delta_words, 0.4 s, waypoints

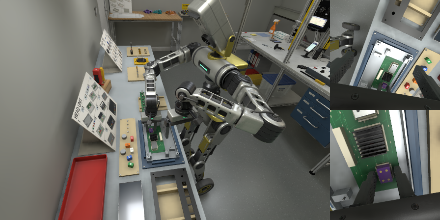R -44 757 720, 0 100 0, -98 0 -18, 34. L 91 552 515, 0 100 0, -93 0 -37, 110. Base. Camera 1645, 3 64 77, 100 -5 0

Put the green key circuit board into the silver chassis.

R left 1 up 23 away 6 L right 0 B500500500
